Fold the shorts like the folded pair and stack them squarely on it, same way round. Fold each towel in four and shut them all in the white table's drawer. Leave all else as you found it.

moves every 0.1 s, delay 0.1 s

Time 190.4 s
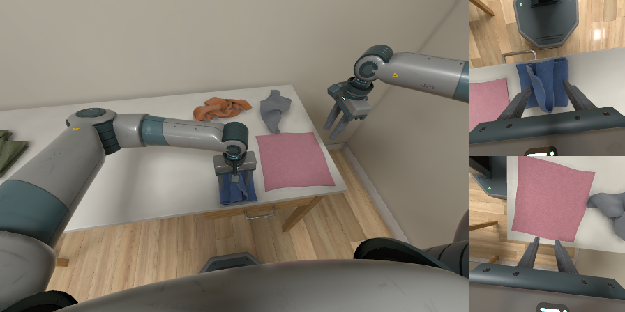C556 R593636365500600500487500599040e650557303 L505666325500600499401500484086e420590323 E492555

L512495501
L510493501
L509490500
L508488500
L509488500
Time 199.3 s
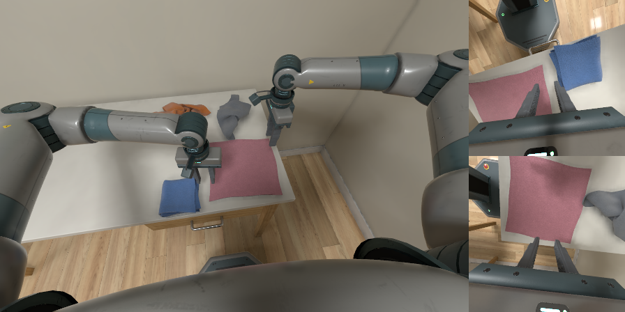C556 R538641361500600500487500599040e617562334 L478655326500600500400500507040e394578316 E492555

R500511515 L502496532500525500500
R500512515501501500500 L503497532501526500500
R500513514 L503498532501526500500e510490507
R500513513 L503498532501526500500e510489507
R500513513 L502498532500525500500
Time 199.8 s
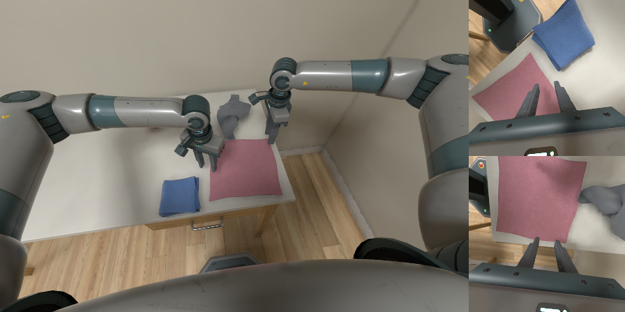C556 R538647367500600500488500599040e615565335 L479654339500600500409500542040e398573319 E492555

R500513513 L503498532500525500500
R499513512500501500500 L502498532500525500500
R499514512 L503499532501526500500
R499514512 L502498532501526500500
R500514512 L502498532501526500500
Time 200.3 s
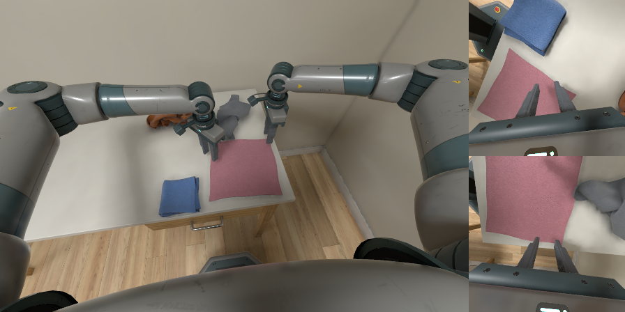C556 R538653373500600500489501599040e612568336 L480654353500600499430500572040e403571322 E492555

R500514512501501500500 L502498532501526500500
R500514511 L502500532501526499500
R500515511 L501504531501525500500
R500515510 L500510529500525500500
R500516509 L500516526500525500500
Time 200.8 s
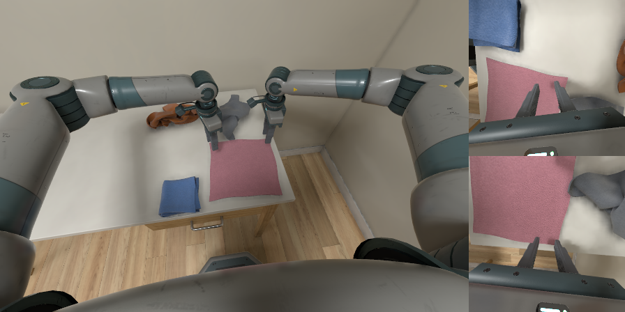C556 R538659378500600500490500599040e609572337 L481654366500600500461500592040e410571324 E492555

R500516507500501500500 L500521522500525500500e518509504
R499518504 L500525517501520500500
R499518501 L499528512501515500500
R499518499 L499530506
R500517499 L499530503
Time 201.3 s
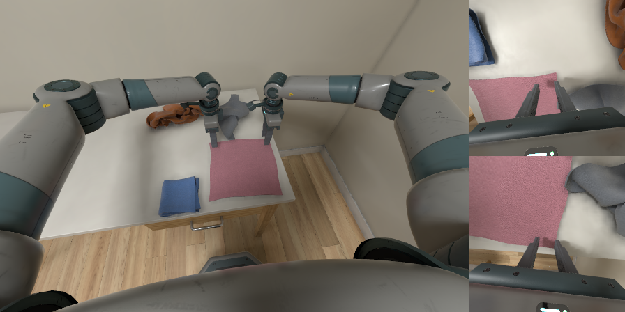C556 R538667380500600500491500600040e607575337 L481664375500600499489501599040e416575325 E492555

R499512499e495505501 L499521500
R499506499 L500511499
R499501499
hold
hold
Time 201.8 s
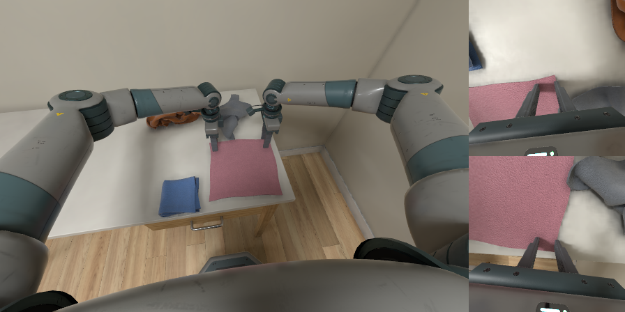C556 R538671380500600500491500600040e606577337 L481671375500600500491500600040e417579325 E492555

hold
L499500499
R500501499 L499502499
R500502499 L499503499
R499503499 L499503499
R499503499 L499503499
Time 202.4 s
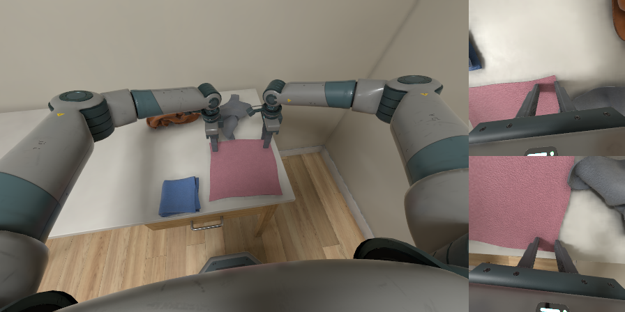C556 R538672380500600500491500600040e606577337 L481672375500600500491500600040e417580325 E492555

R499503499 L499503499
R499503499
hold
hold
hold
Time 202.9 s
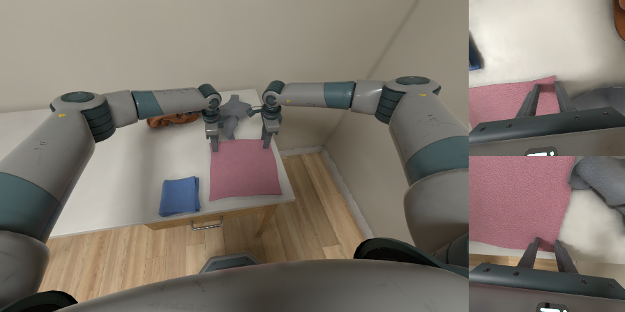C556 R538672381500600500491500600040e606577337 L481672376500600500491500600040e417580325 E492555

R499502499500500500490 L499502499500500500490
R499502499500500500490 L499502499500500500490
R500502499500500500490 L499502499500500500490
R500502499500500500490 L499502499500500500490
R500502499500500500490 L499502499500500500490
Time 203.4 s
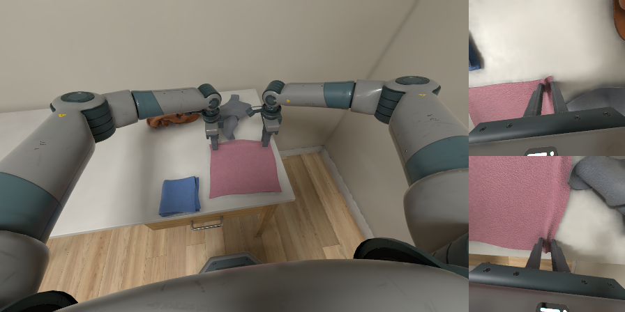C556 R538672381500600500491500600021e606577337 L481672376500600500491500600021e417580325 E492555

R500502499500500500490 L499502498500500500490
R500502499500500500494 L499502498500500500494
R500502499500500500494 L499502498500500500495
hold
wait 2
R500502499501500500490 L499502499500500500490
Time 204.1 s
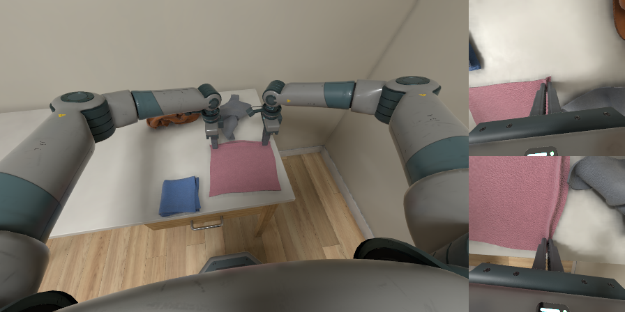C556 R538672381500600500491500600005e606577337 L481672376500600500491500600005e417580325 E492555

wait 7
R500503499
hold
R500502499
hold
L499503499
hold
hold
R500494493 L500494492
R501486487 L500486486
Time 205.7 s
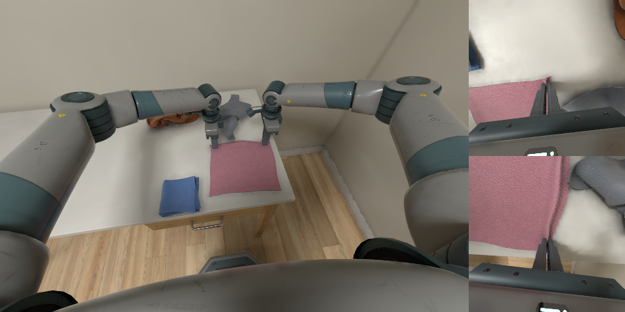C556 R538672381500600500491499600004e606577337 L481672375500600500491500600004e417580325 E492555

R502478481 L501478480
R502474478 L501473478
R502474476 L501473477501500500500
R501476477500500500500 L501475477
R501476477501500500500 L500476476502500500500
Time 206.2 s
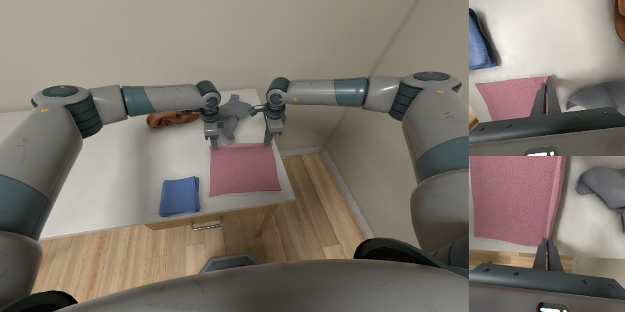C556 R539663372500600501491499600004e612573335 L482663367500600501491499600004e411575324 E492555

R501476476502500500500 L500477475502500500500
R502476474503500500500 L501476473503500500500e487484498
R502477472503500500500 L501477472503500500500
R503480472503500500500 L501480471
R502485472 L501484471502500501500
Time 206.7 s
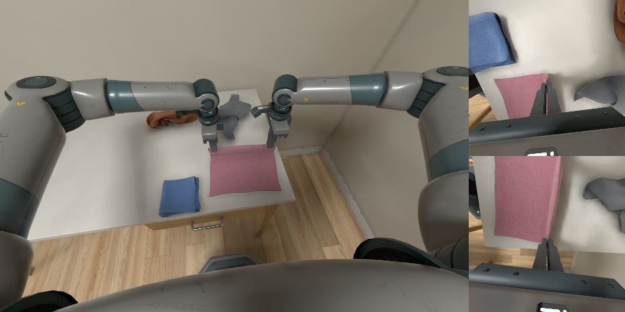C556 R540654362499600505491495599004e619568332 L483653357500600505491495599004e405569323 E492555

R502492472502500500500 L501492471503500501500
R502498471503500500500 L502498471
R502505470503500500500e506503495 L502505470503500500500
R502510470503500500500 L502510470503500500500
R502514470503500500500 L501515469503500500500
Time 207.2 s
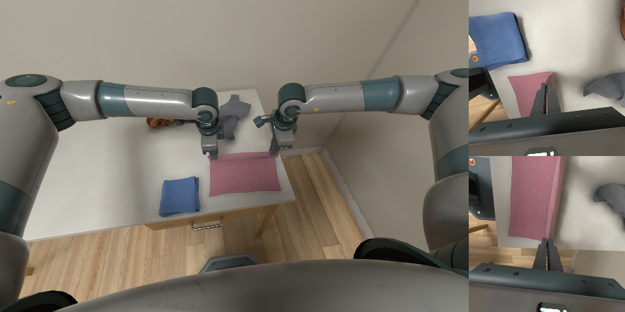C556 R541653351499600509491491599004e623569329 L484653345499600509491491599004e402569322 E492555

R502517471503500500500 L501518470503500500500
R502518472503500500500 L501519471503500500500
R502518474503500500500 L501519473504500501500
R502519474503500500500 L501520474
R502520476503500500500 L501521475503500501500
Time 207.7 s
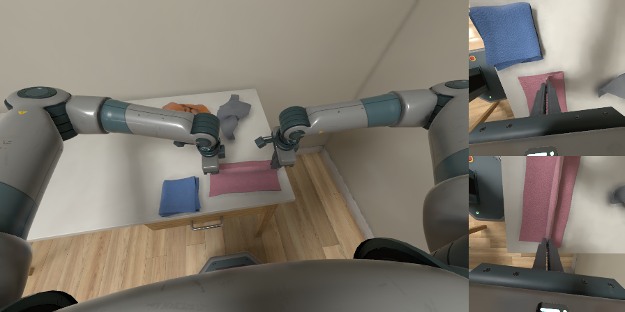C556 R542661340499599513491487599004e625575327 L485661334499599514491486599004e403576321 E492555

R502522477503500500500 L501522476503500500500e504518497
R502522479503500500500 L501522478504500500500e504518497
R501516484503500500500 L500516484
hold
hold
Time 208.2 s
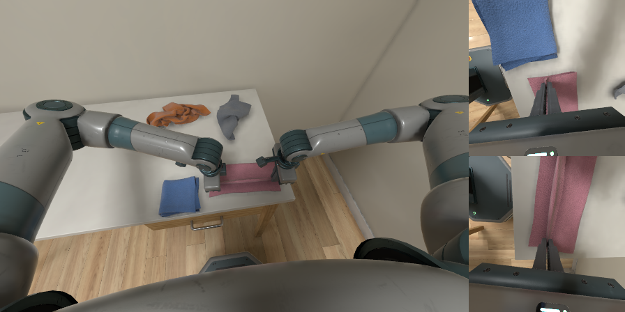C556 R543669333498599517491483598004e626581324 L485669326499598518491482598004e404582320 E492555

hold
L499500499
hold
R499499501500500500540 L499499501500500500540
R499498505500500500540 L499498505500500500540
R499498507500500500540 L498498506500500500540
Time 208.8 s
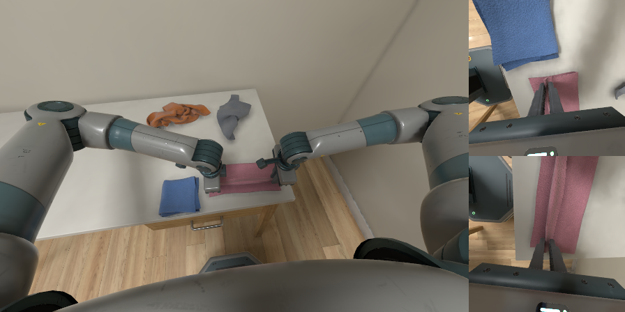C556 R543669333498599517491483598043e626581324 L485669327499598517491482598040e404582320 E492555

R499497505500500500517 L499498505500500500520
R499498502
hold
hold
hold
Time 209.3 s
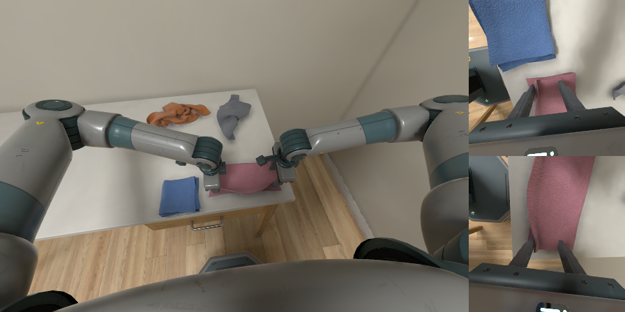C556 R542668335498599516491483598060e626581325 L485668328499598517491483598060e404582320 E492555

hold
hold
hold
R500499492499500499500 L500499492498500500500
R501499484497500499500 L501498484496500500500
R501498478495500499500e499499501 L501498478495500500500
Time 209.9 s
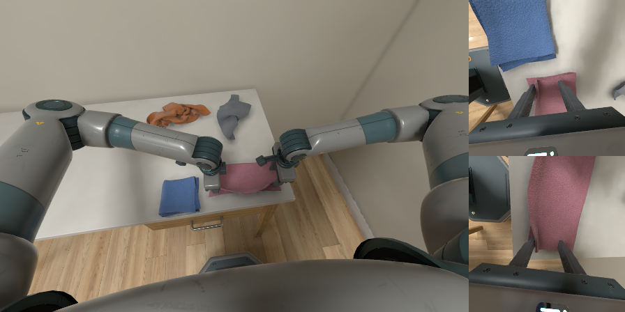C556 R543668333499599515491485598060e625581325 L485668327498599516491484598060e404582320 E492555

R502497477494500499500e500497501 L502497476494500499500
R501494478494500499500e500495502 L501494477494500499500
R501491479494500499500 L501491479494500499500
R501487481494500500500 L500487482494500500500
R501484484494500500500 L501484484494500500500
